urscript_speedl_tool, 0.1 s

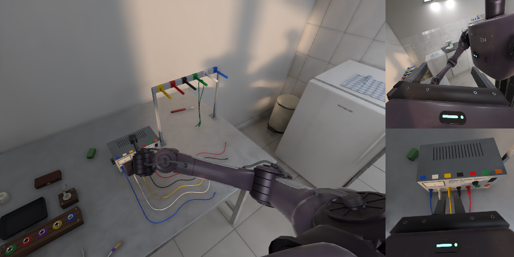R -223 621 453, -38 74 55, 82 0 57, 18. L -281 195 77, 96 7 28, 24 36 -90, 110. Camera 686, 0 69 73, 100 0 0

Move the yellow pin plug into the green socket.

speedl(in_tool([-0.014, 0.001, 0.065, 0.00, 0.00, 0.00]), a=5) # right
rq_move(212) # right
speedl(in_tool([0.000, 0.000, 0.000, 0.00, 0.00, 0.00]), a=5) # left
rq_move(0) # left
